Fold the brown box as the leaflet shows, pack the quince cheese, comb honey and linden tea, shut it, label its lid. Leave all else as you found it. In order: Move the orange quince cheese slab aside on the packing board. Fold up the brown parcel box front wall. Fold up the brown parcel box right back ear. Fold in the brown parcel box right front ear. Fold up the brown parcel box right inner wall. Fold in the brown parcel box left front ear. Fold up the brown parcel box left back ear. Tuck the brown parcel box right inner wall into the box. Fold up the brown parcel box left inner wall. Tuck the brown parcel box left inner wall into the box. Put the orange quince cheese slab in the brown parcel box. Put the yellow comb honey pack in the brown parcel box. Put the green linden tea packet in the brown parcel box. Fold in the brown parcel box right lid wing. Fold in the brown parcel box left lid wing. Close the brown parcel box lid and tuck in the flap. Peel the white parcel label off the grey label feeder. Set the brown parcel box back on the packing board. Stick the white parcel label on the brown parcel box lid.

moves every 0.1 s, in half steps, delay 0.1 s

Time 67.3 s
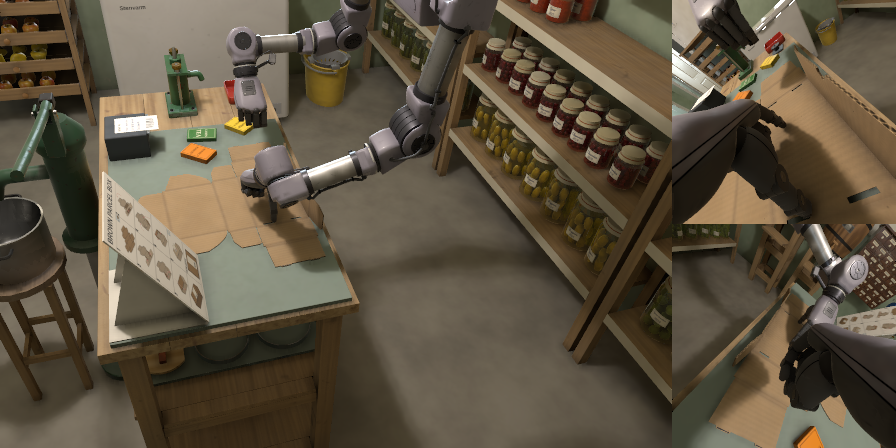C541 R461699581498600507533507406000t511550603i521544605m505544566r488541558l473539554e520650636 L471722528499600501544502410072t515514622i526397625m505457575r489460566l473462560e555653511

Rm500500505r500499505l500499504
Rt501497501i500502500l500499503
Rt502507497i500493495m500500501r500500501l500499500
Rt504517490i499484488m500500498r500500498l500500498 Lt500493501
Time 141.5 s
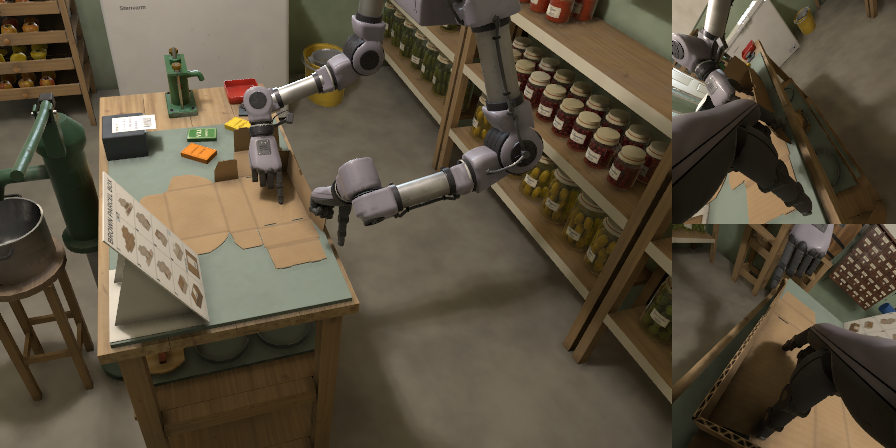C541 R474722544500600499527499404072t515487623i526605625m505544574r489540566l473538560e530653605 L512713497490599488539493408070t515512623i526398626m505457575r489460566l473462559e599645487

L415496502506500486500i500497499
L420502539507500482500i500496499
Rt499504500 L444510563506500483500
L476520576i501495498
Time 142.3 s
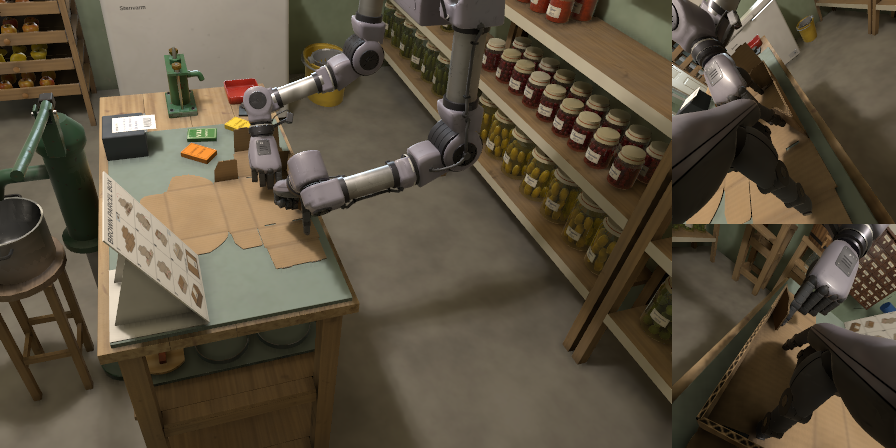C541 R474722545500600500527500404073t515487622i526606624m505544574r489540566l473538560e530653605 L494717512502600493538493408072t515512623i526394624m505457575r489460566l473462559e575653501

L507500499
Ri500502499 L488492473
L475482449i500501500
Rt499505501 L480470428
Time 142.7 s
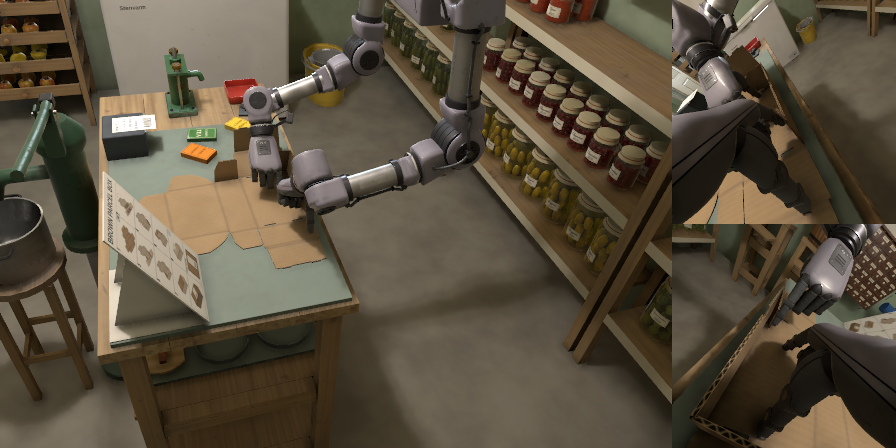C541 R474722544500600499527499404072t515487623i526606624m505544574r489540566l473538560e530653605 L495717512502600493537493408072t515512623i526393624m505457575r489460566l473462559e576653501

L498462426i500502501
Ri500501499 L508452448
L513444476
Ri500499500 L513440493
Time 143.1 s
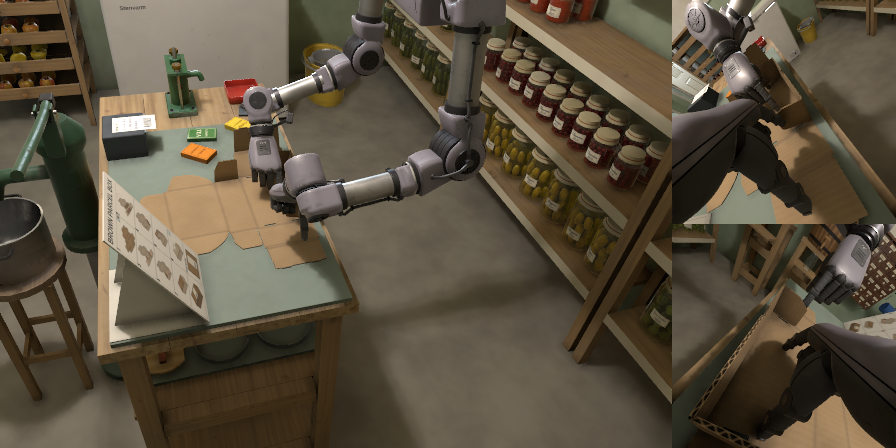C541 R474722544500600499527499404073t515486622i526606624m505544574r489540566l473538560e530653605 L493710499502600493537493408072t515512623i526395624m505457575r489460566l473462559e575651489

Rt499507502i499497501 L513444496
Ri499494502 L507464496
Ri499492503 L503488497
R506526503t500508502i499490503
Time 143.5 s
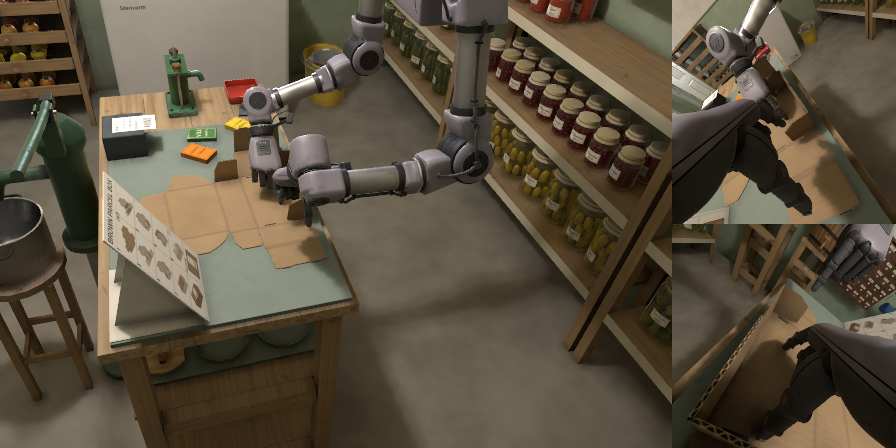C541 R474722544500600499527499404074t515486622i526606623m505544574r489540566l473538560e530653605 L495699498502600493538493408071t515512623i526395625m505457575r489460566l473462559e577650486

Rt500509503i499489503
Rt500510503i499487503
Ri499486503
Rt500511503
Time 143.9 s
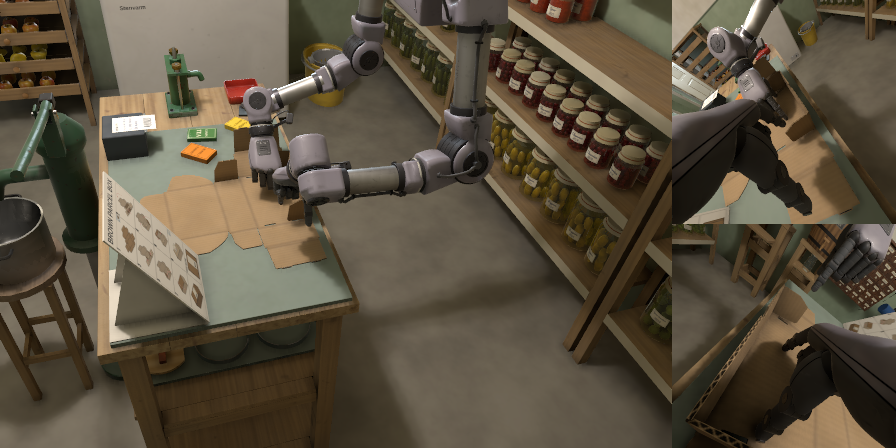C541 R474722544501600498527498404073t515485622i526604624m505544574r489540566l473538560e529653605 L494699498502600493538493408071t515512623i526395625m505457575r489460566l473462559e577650485

Rt500512503 L503500497
hold
Rt500513503
L501500501
Rt500514504
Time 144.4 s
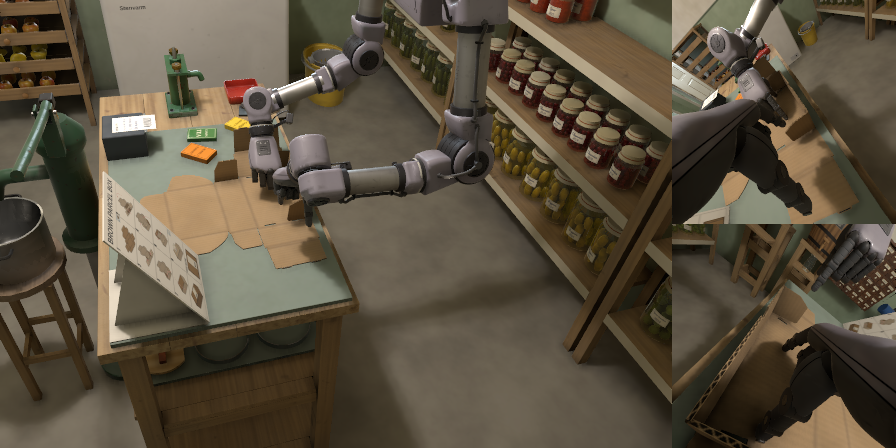C541 R474722544501600498527498404074t515485622i526604624m505544574r489540566l473538560e529653605 L495699497502600493538493408071t515512623i526395625m505457575r489460566l473462559e577650485

hold
Rt500513503
Rt500512503
L518504519499500504500
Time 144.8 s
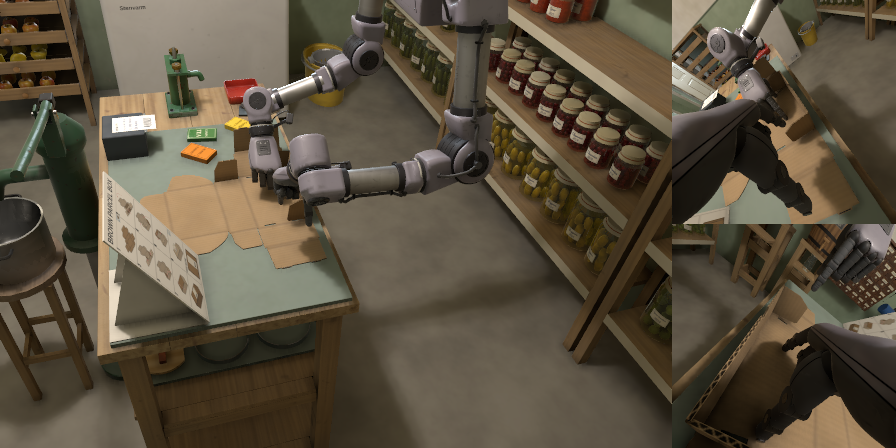C541 R474722544501600498527498404073t515486622i526604624m505544574r489540566l473538560e529653605 L495699498502600493538493408071t515512623i526395625m505457575r489460566l473462559e577650485

Rt500511503 L543508550494500511500
Rt500510502 L564512571493500515500
L567512577494500517500
Rt500508502 L550532557496500513500
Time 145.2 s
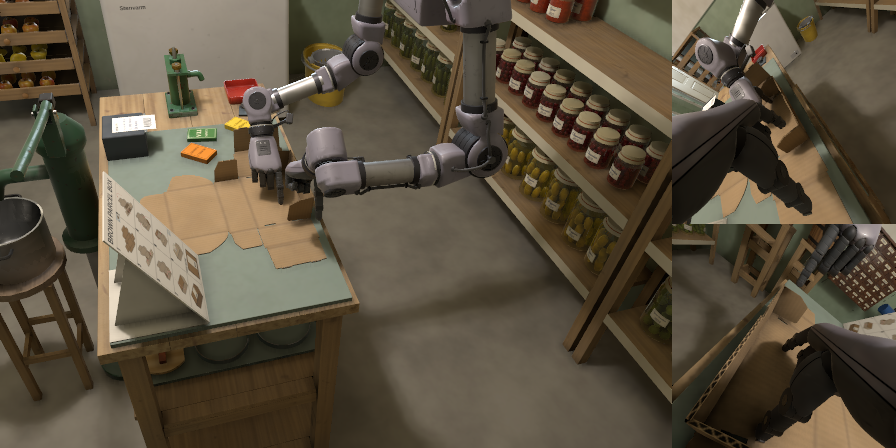C541 R474722544501600498527498404074t515485622i526604624m505544574r489540566l473538560e529653605 L502700506496599490538492408071t515512623i526395625m505457575r489460566l473462559e588650494

Rt499507501 L527560530
L494552506500500503500
L469516491
L466492485
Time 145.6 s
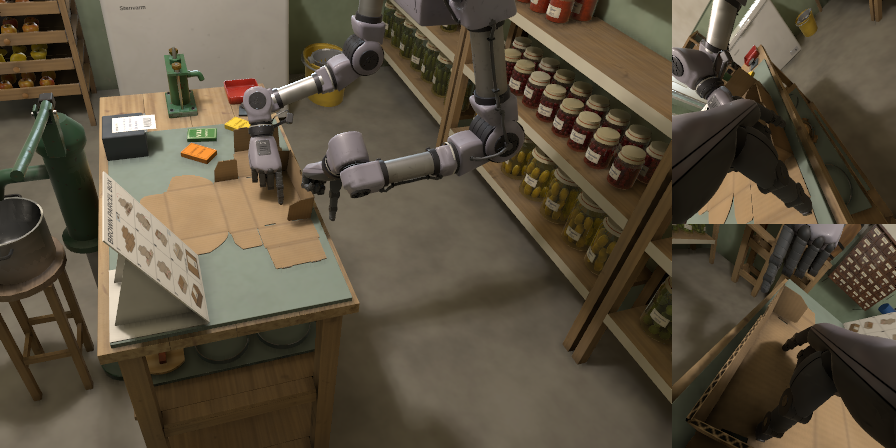C541 R474722544500600499527499404073t515486622i526605624m505544574r489540566l473538560e529653605 L507709514490599488539493408071t515512623i526395625m505457575r489460566l473462559e596649504

L483492491
L508502500
L525508509
L528482509
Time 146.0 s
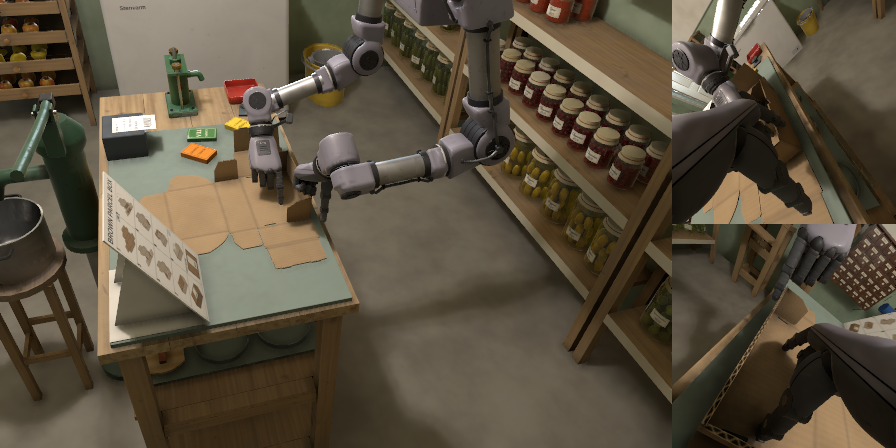C541 R474722544501600499527499404074t515485622i526605624m505544574r489540566l473538560e529653605 L503708513489599488539493408071t515512623i526395625m505457575r489460566l473462559e592650503

L517436506
L504428499
L503464497
hold
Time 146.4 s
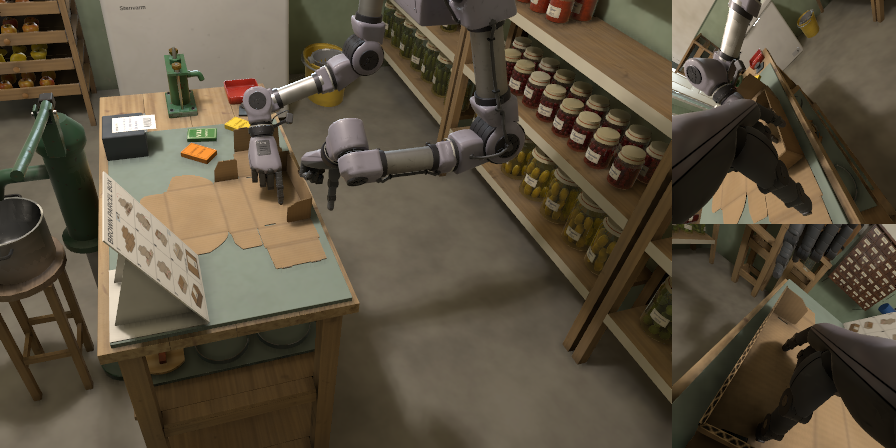C541 R474722544501600499527499404074t515485621i526604624m505544574r489540566l473538560e529653605 L506699514489599488539493408071t515512623i526395625m505457575r489460566l473462559e596648502

hold
hold
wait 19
L479504487504496499500t500498500i500505501
L456508475507492499500t500495501i499508501
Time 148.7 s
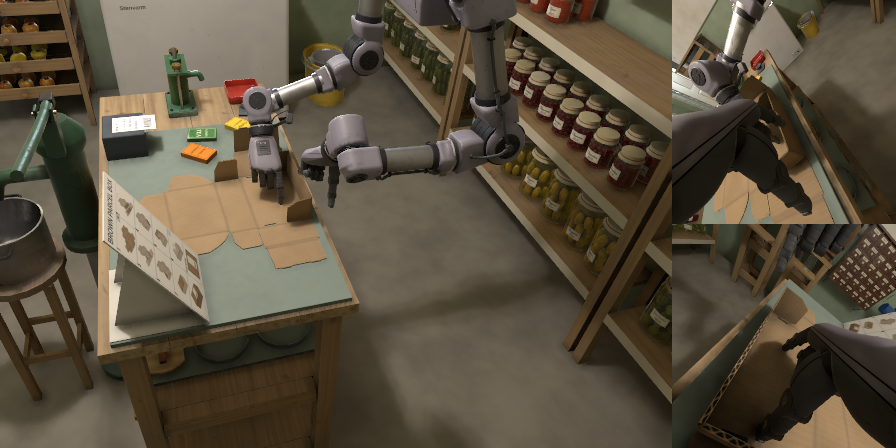C541 R474722544500600499527499404074t515485621i526605624m505544574r489540566l473538560e529653605 L506698514490599488539493408071t515512623i526395625m505457575r489460566l473462559e596648502

L444508468509490497500t500493501i499510500
L447508471509490497500t500491501i499510500
L447508471510492499500t499490500i499510496
L447510471510492499500t500490496i500510491
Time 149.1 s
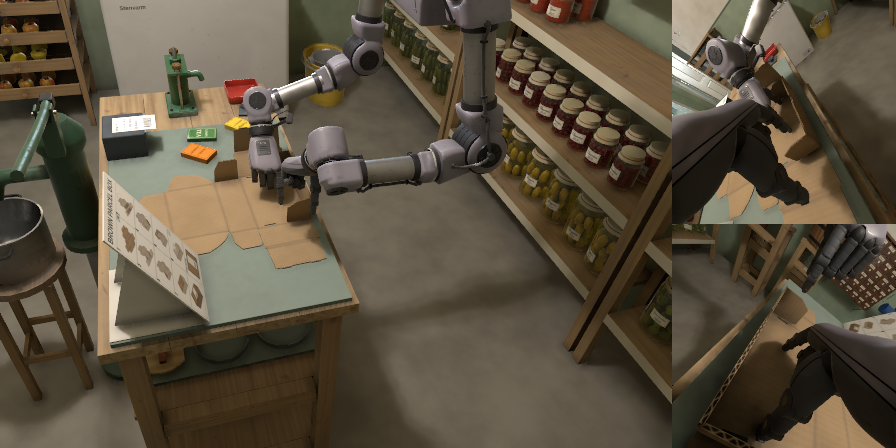C541 R474722544500600499527499404074t515485621i526605624m505544574r489540566l473538560e529653605 L495700508492599494545499411054t515502624i525409625m505457575r489460566l473462559e586651496

L447510468508490500500t500489491i500505493
L447510468508490500500t500494493i500504493
L448508470510490499500t500496493i500503494
L447508471509490497500t500497497i500501500
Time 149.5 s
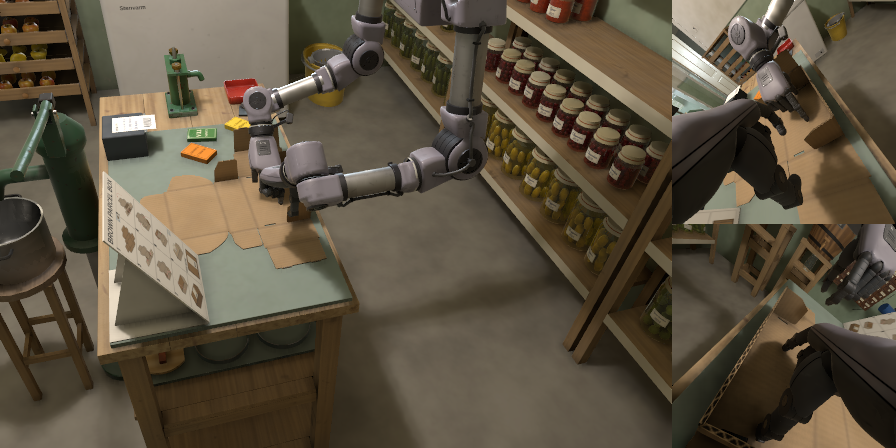C541 R474722544500600499527499404074t515485621i526604624m505544574r489540566l473538560e529653605 L483702502493600501551505414037t515490617i524419615m505457575r489460566l473462559e575652491

L449510471509490497500t500491498i499508499m500500498r500500499l500500499
L449516471508492500500t500499498i500501498m500500499r500499500l500501500
L448534473506494500500t500497500i500503499l500501500
L448554475503496500500t501490498i500508498m500500498r500500498l500500498
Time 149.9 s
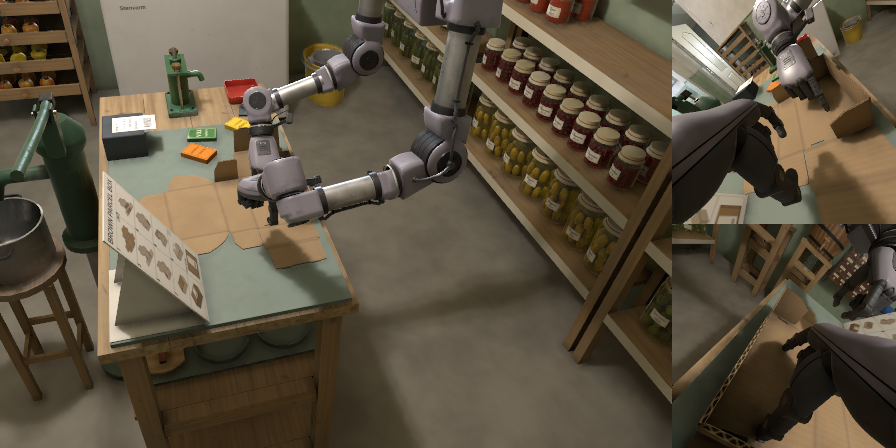C541 R474722544500600499527499404074t515485621i526604624m505544574r489540566l473538560e529653605 L472705496493600507556510418030t515485613i524423613m505457573r489460566l473463559e564651487

L461566483t500501500i500500499m500500501r500501500l500499500
L475570488t500496499i500503498m500500499r500500498l500499499
L490566496t500507498i501493500m500500502r500500501l500500501
L499558499t500505498l500500501
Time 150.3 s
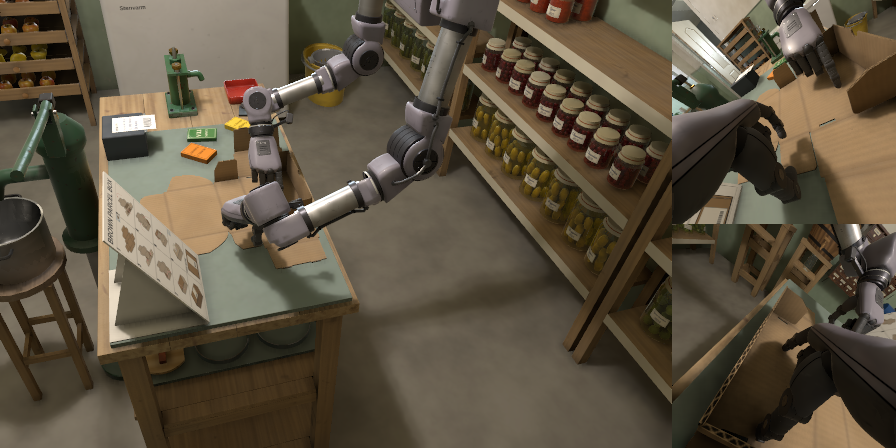C541 R474722544500600499527499404074t515485621i526604624m505544574r489540566l473538560e530653605 L464718493494599508557510419024t516481613i523427611m505457573r489460565l473462558e552650486

L501534501
L500514506
L497502511
L497502517
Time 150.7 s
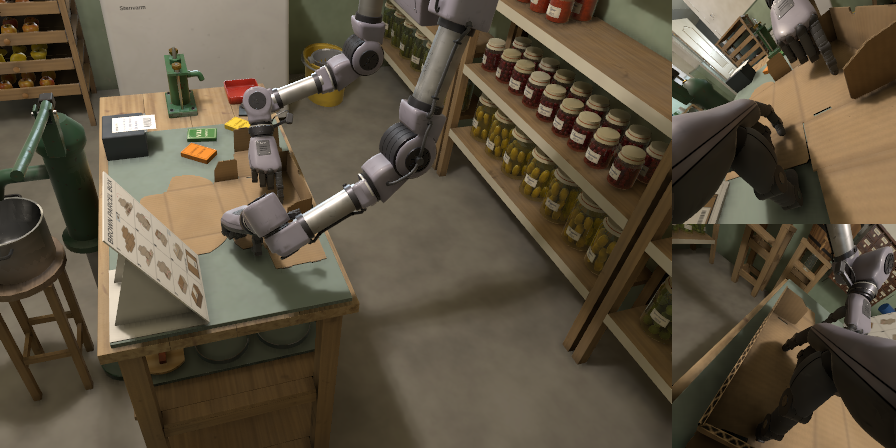C541 R474722544501600499527499404074t515485621i526604624m505544574r489540566l473538560e529653605 L464724493494599508557510418033t516487610i524421612m505457574r489460566l473462559e548649487

L497502520
L497502517
Lt500499501
R506528506i499487503 L500502511
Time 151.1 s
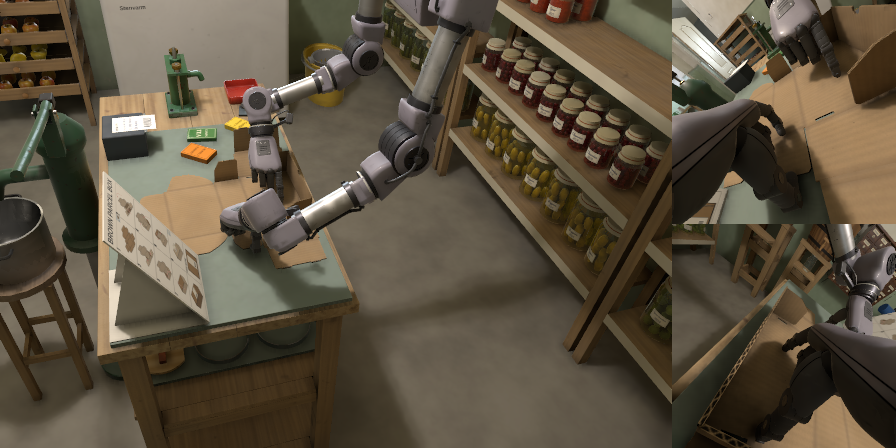C541 R474722544501600498527498404074t515485621i526604624m505544574r489540566l473538560e529653605 L463724496494600507557509418035t515489611i524421612m505457575r489460566l473462559e548649488

L500496511t500497500
L501488510t500496500
L500476511t501495499
L497466514t502494498
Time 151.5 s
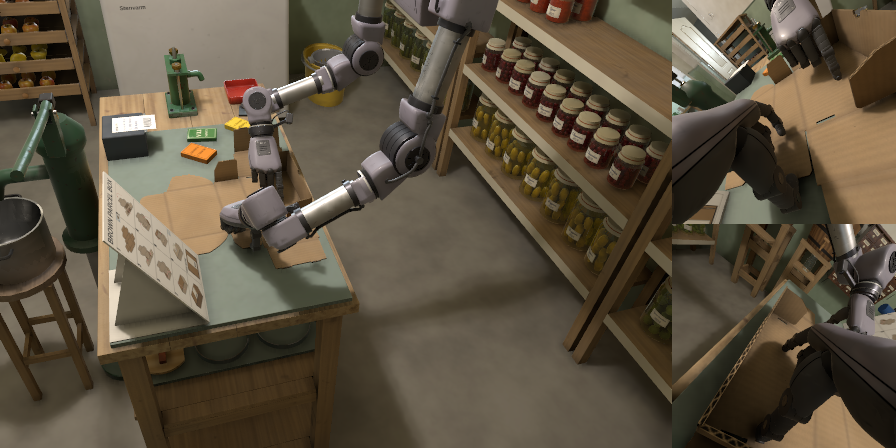C541 R474722544501600498527498404074t515485621i526604625m505544574r489540566l473538560e529653605 L463722496494600507557509418036t514490613i524421612m505457575r489460566l473462559e548650489

L494462520
L494464525503498500500t503493497
Rt498508502 L493468532t503492497
L491474537
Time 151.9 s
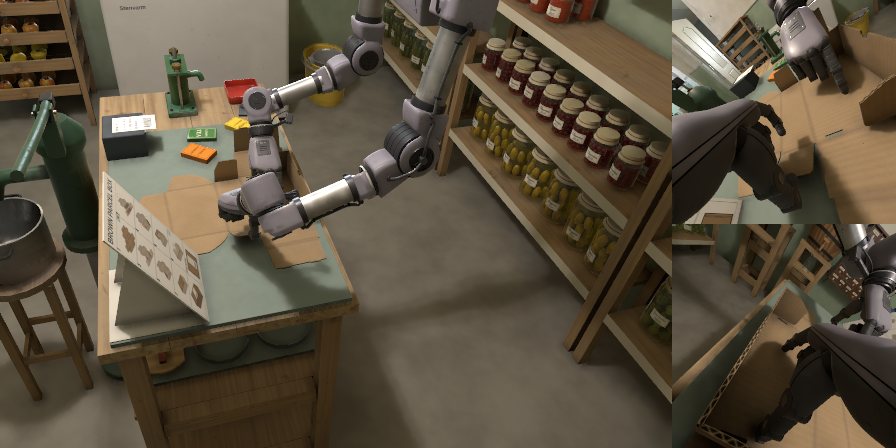C541 R474722544501600498527498404074t515484621i526603625m505544574r489540566l473538560e529653605 L462715498494600507557509419035t514489612i524421612m505457575r489460566l473462559e551650490

L494486531t503493498
hold
hold
hold
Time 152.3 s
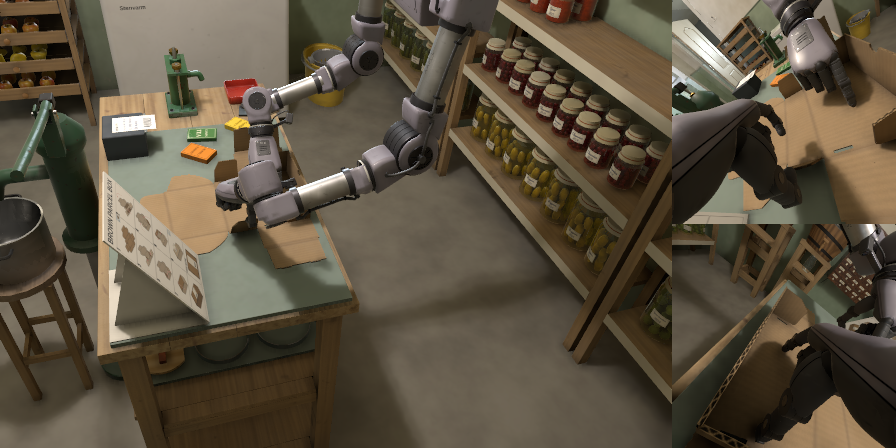C541 R474722544501600498527498404074t515484621i526603625m505544574r489540566l473538560e529653605 L460711502494600507557509419030t516484608i524421612m505457575r489460566l473462559e551651492

Lt501498502
hold
Lt501499503
hold
Lt501498504
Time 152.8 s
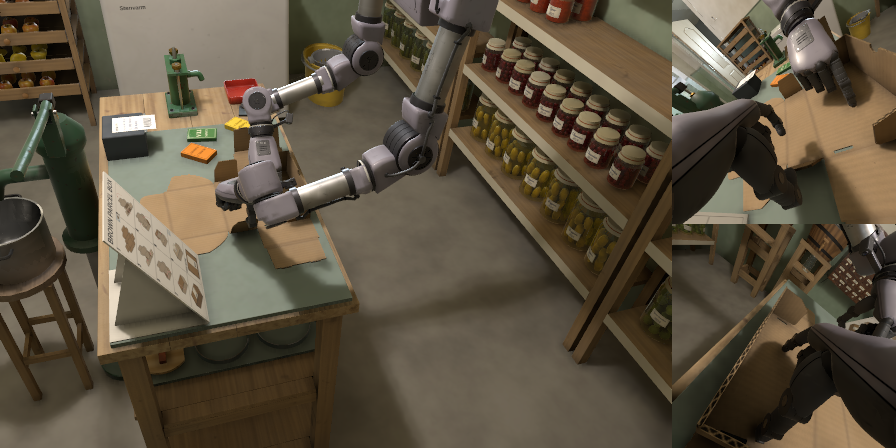C541 R474722544501600498527498404074t515484621i526603625m505544574r489540566l473538560e529653605 L460711502494600507557509419032t516486609i524421612m505457575r489460566l473462559e550651492

Lt501498503
Lt501497503
Lt501495502
hold
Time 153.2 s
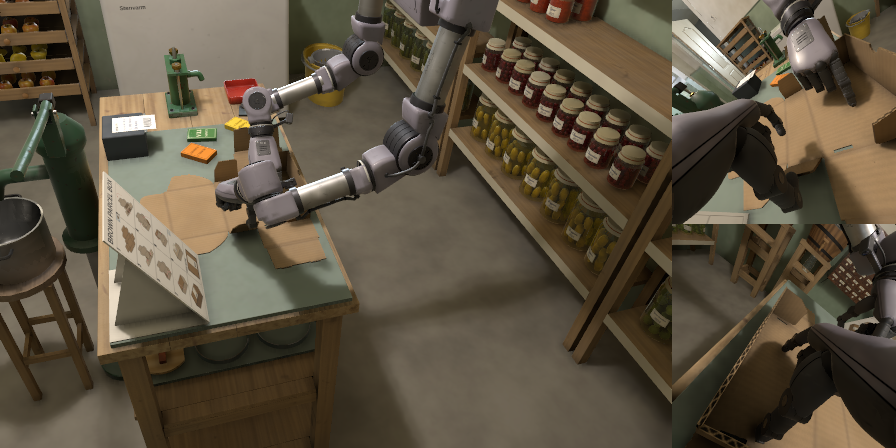C541 R474722544501600498527498404074t515484621i526603625m505544574r489540566l473538560e529653605 L460711502494600507557509419035t515489612i524421612m505457575r489460566l473462559e550651492

Lt502493501
Lt502492500
hold
Lt502491499
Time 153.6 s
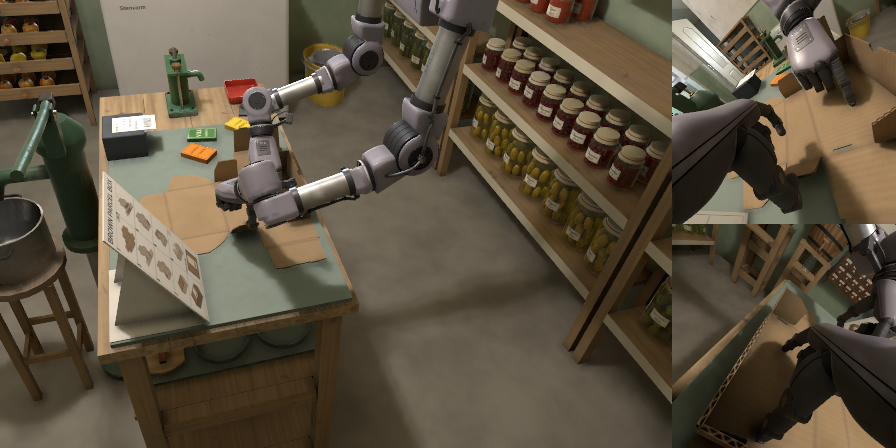C541 R474722544501600498527498404074t515484621i526603625m505544574r489540566l473538560e529653605 L460711502494600507557509419036t515490612i524421612m505457575r489460566l473462559e550651492

Rt497508502 Lt502491499
hold
Lt502492500
hold
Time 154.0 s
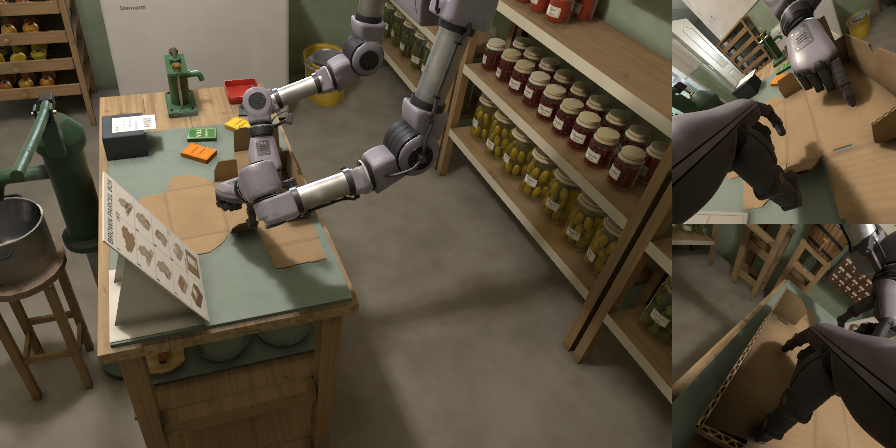C541 R474722544501600498527498404074t515484621i526603625m505544574r489540566l473538560e529653605 L461711502494600507557509419033t515487611i524421612m505457575r489460566l473462559e551651492

hold
L510494490511500506500t502493501
L517488472520500512500
L523512452522500514500t501497501
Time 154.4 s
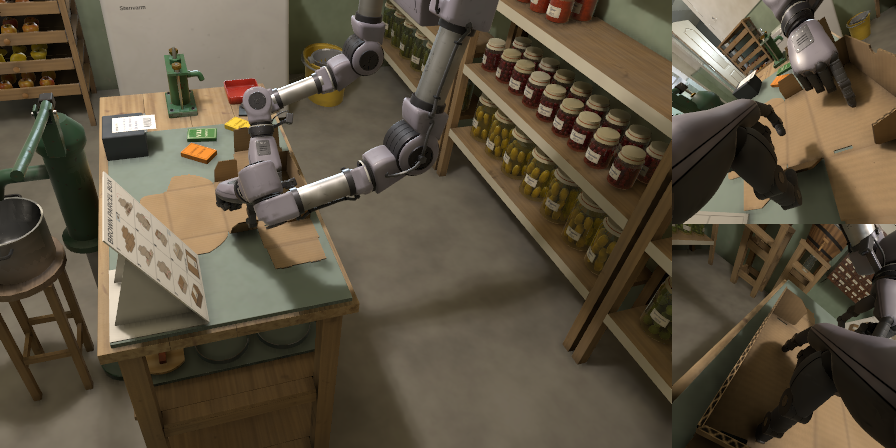C541 R474722544501600498527498404073t515485622i526603625m505544574r489540566l473538560e529653605 L461710502493599509557512419030t516484611i524421612m505457575r489460566l473462559e551651491

Rt498507501 L522542448520500514500t499504500
L515562463511500509500t498506500
L506564483
L497540506
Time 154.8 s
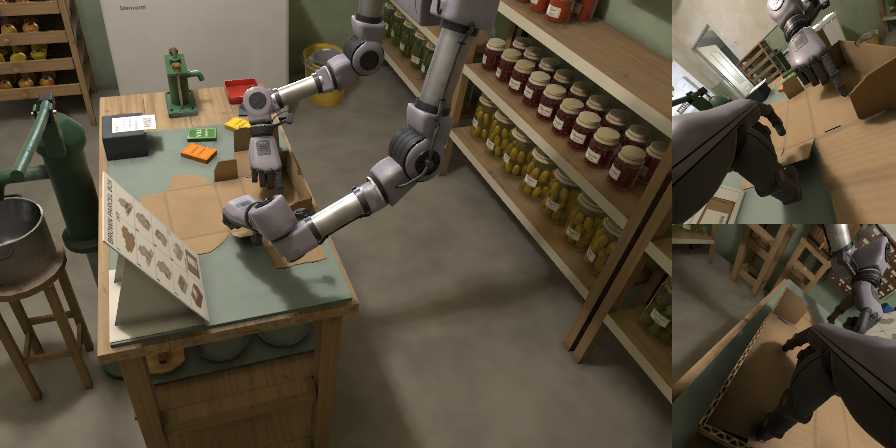C541 R474722544501600499527498404073t514485622i526604625m505544574r489540566l473538560e530653605 L465717493484596522555527421030t516484611i524421612m505457575r489460566l473462559e552649484

L496514521
L491498534t500501500
L487490541497500497500
L487470544
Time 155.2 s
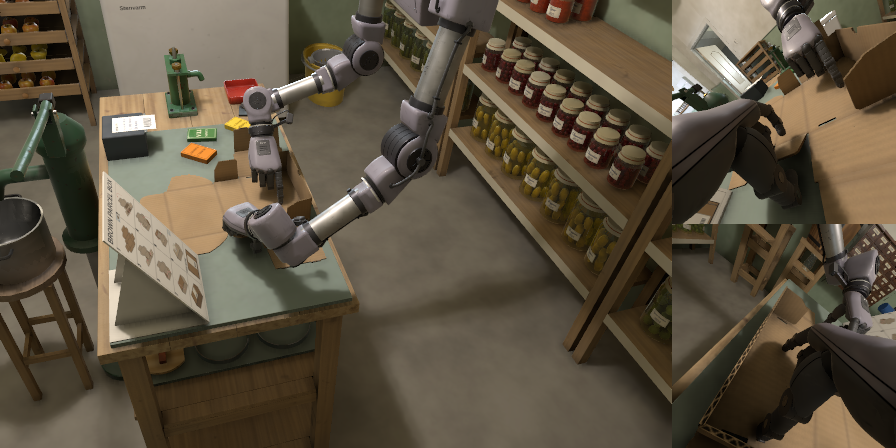C541 R474722544501600499527499404073t514485622i526604624m505544574r489540566l473538560e530653605 L463722497484596522555527421032t515486611i524421612m505457575r489460566l473462559e549649487

L487452541
L485456551
L479472562
L477496568500500500500
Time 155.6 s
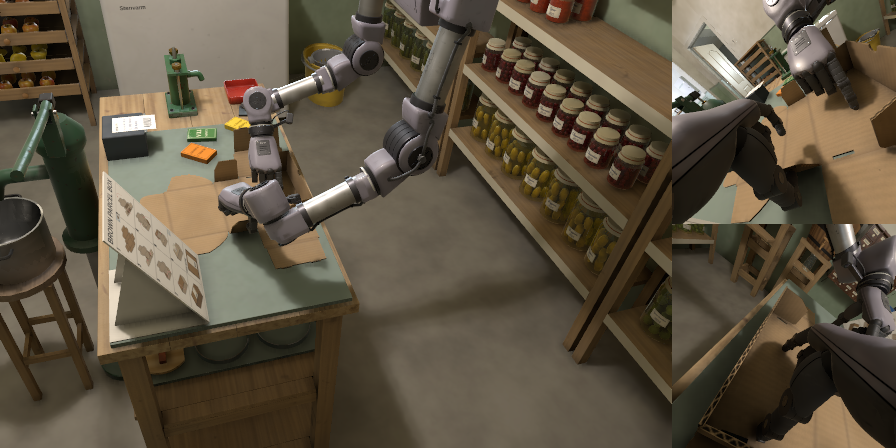C541 R474722544501600499527499404073t514485622i526604625m505544574r489540566l473538560e529653605 L460714506485597521555526421034t515488612i524421612m505457575r489460566l473462559e550651493

L478520566t501499499
Rt499507501 L484540552t501498499
L487546538
L494536520
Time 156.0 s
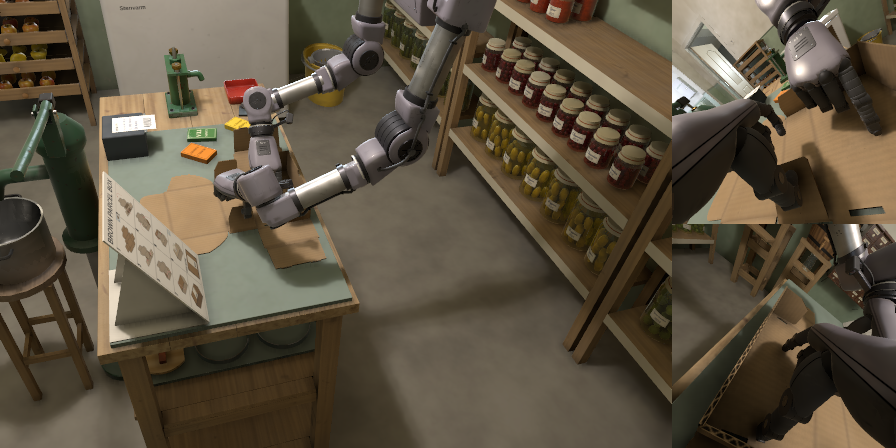C541 R474722544501600499527499404073t514486621i526604624m505544574r489540566l473538560e530653605 L455717519485597521555526421033t516487611i524421612m505457575r489460566l473462559e546651501

Rt499507502 L500516506
hold
L503500503t499501501
L503468506
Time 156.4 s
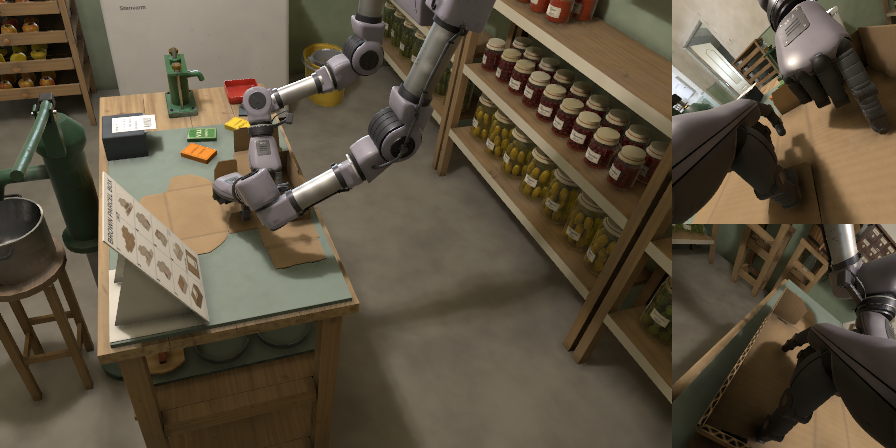C541 R474722544501600498527498404074t515485621i526603625m505544574r489540566l473538560e529653605 L453721522485597521555525421031t516485610i524421612m505457575r489460566l473462559e543650502

L503430503t499501501
L506410489t499501501
L512418478
L510450482
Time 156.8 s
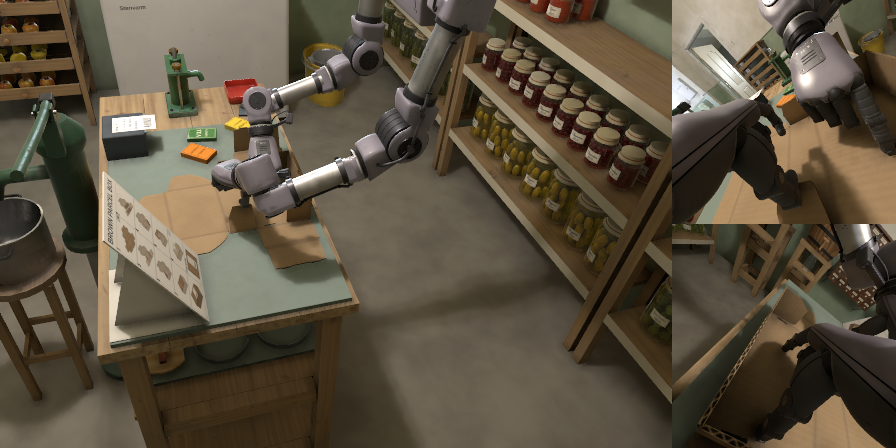C541 R474722544501600498527498404073t515485622i526604625m505544574r489540566l473538560e529653605 L454709522485597520556526421033t515487611i524421612m505457575r489460566l473462559e547651503

L506484492
Lt501499500
hold
hold
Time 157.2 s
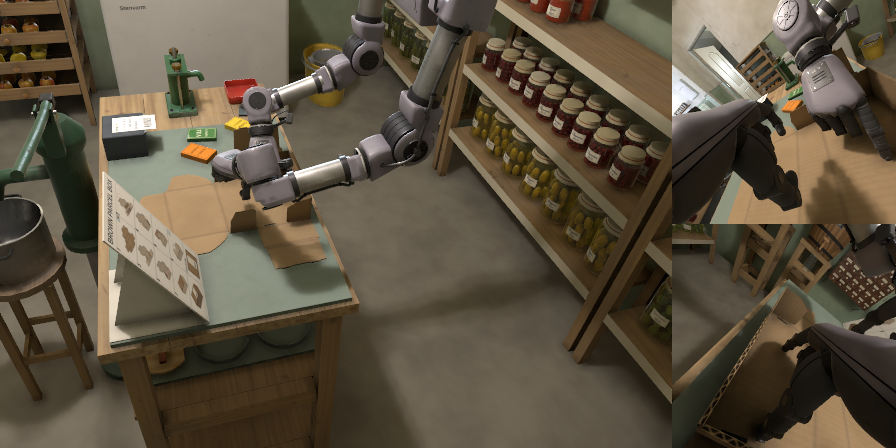C541 R474722544501600499527498404073t515485622i526604625m505544574r489540566l473538560e529653605 L455702519485597521556526421033t515487611i524421612m505457575r489460566l473462559e550652501

hold
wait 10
Rt500507501
hold
hold
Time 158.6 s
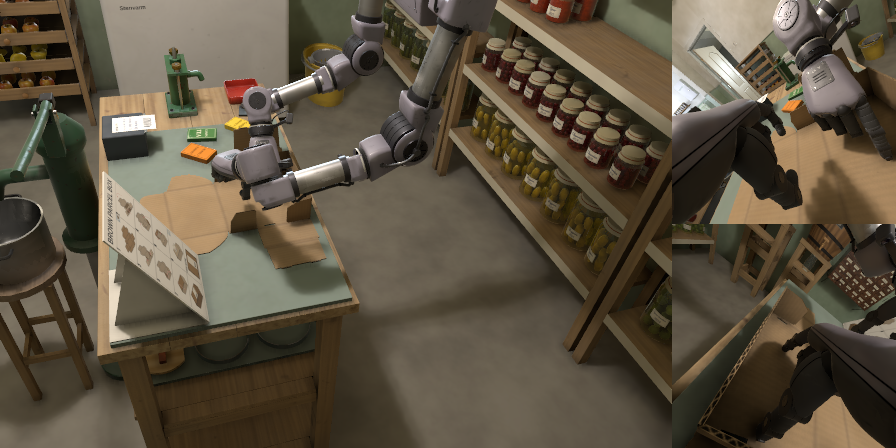C541 R474722544501600499527499404073t515486622i526604625m505544574r489540566l473538560e529653605 L455702519485597521555526421033t516486611i524421612m505457575r489460566l473462559e549652501

hold
hold
Rt499507502
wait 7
L507502482487506504500t500498497i500503498
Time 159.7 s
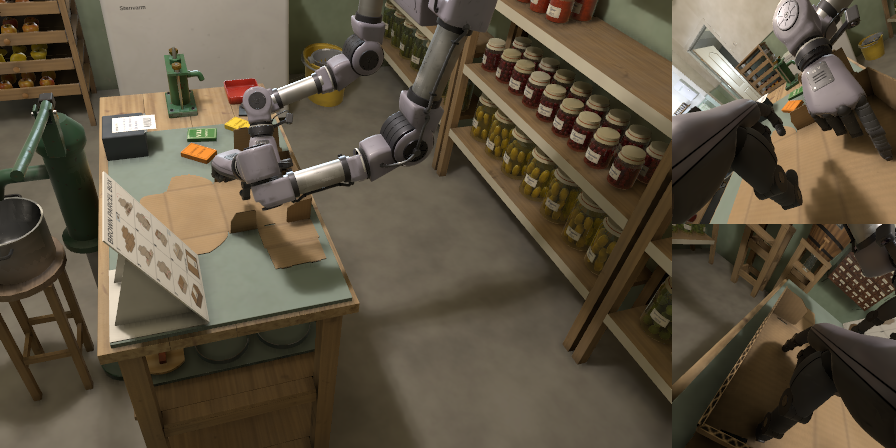C541 R474722544501600498527498404073t515485622i526604625m505544574r489540566l473538560e529653605 L455702519485597521555526421033t516486611i524421612m505457575r489460566l473462559e549652501

L513504465476514507500t500494497i500506498
L518506455470518507500t499491498i499509498
L518506455469520508500t500495499i500501499
L516506454469520508500t500493499i499506498m500500498r500500499l500500499
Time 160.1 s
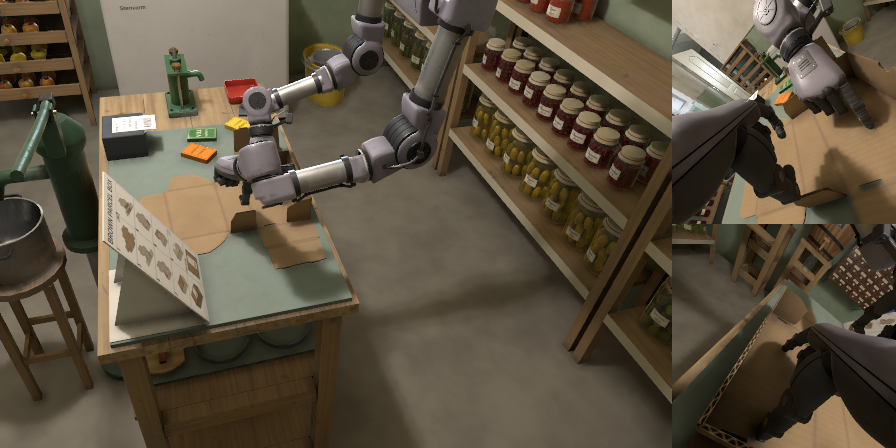C541 R474722544501600499527499404073t515486622i526604625m505544574r489540566l473538560e529653605 L457703512482598506546514412022t515479609i523428610m505457575r489460566l473462559e551652499

L515508458472518508500t500501500i500502500m500500499r500500501l500501500
L509520466479512507500t500499500i500504500m500500501
L502534479489508503500t500499500i500500501m500500501l500500501
L494544489494504500500t501492498i500508497m500500499r500500498l500499499
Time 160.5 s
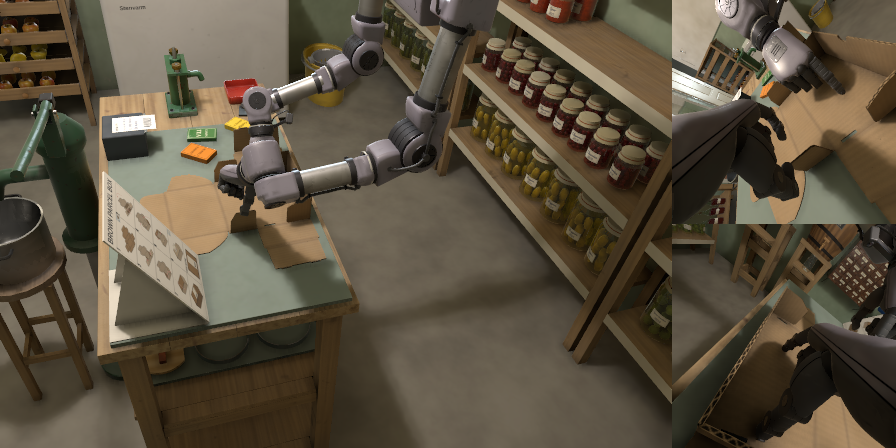C541 R474722544501600499527498404073t515486622i526604625m505544574r489540566l473538560e529653605 L459706503476597491536500407018t515477608i523431609m505457574r489460567l473463559e553652496

L490548490t500501500i500501500m500499500r500500499l500499500
L489550494t500499500i500501500m500500501
L489548494t499502501i500497502m500500501r500500501l500500501
L494530497i500498501
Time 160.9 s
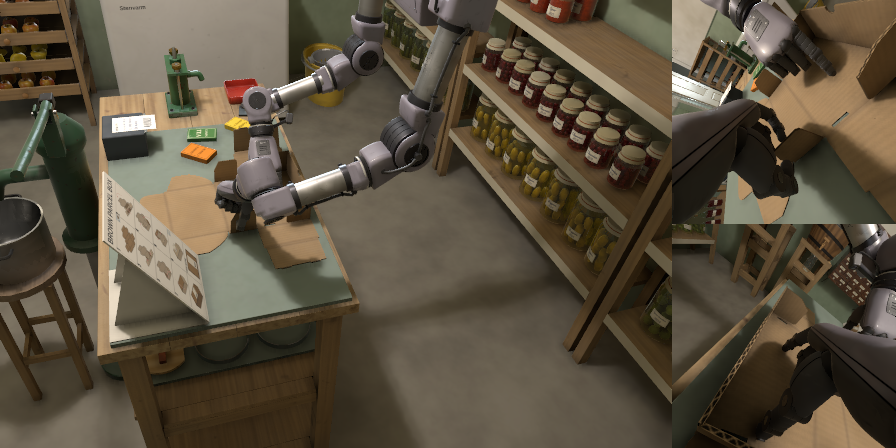C541 R474722544500600499527499404073t515486622i526604625m505544574r489540566l473538560e529653605 L457717501477597489534498406014t516475608i523434609m505456575r489460566l473462559e549651495

L500512497
L503502500
Lt501498500i500502500
Lt500495500i499505500
Lt500495500
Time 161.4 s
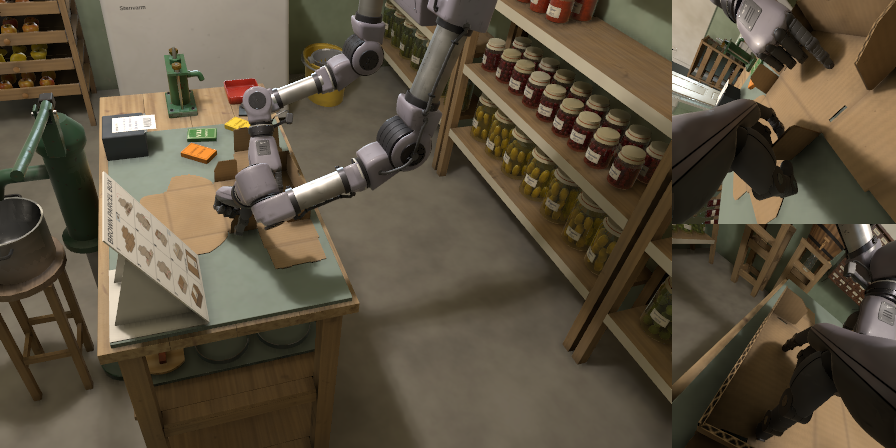C541 R474722544500600499527499404073t515486622i526604624m505544574r489540566l473538560e529653605 L456719501476597489534498406015t515475608i523433610m505456575r489460566l473462560e547651495

Li500505500
Li499505500
Lt500499500i499505500
Lt500498500i499505500
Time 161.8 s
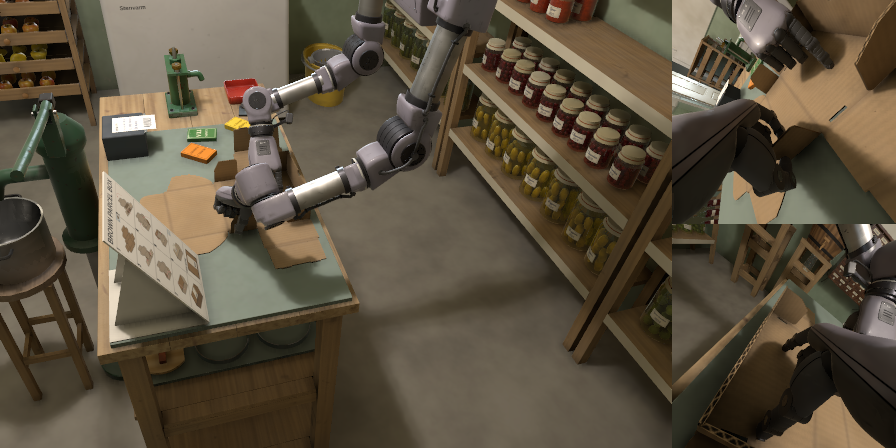C541 R474722544500600499527499404073t515486622i526604624m505544574r489540566l473538560e529653605 L456719501476597489535498406007t515470608i522439610m505456575r489460566l473462560e547651495

Lt500497500i499505500
Lt500496500i499505500
Lt500496500i499505500
Lt500496500i499504500
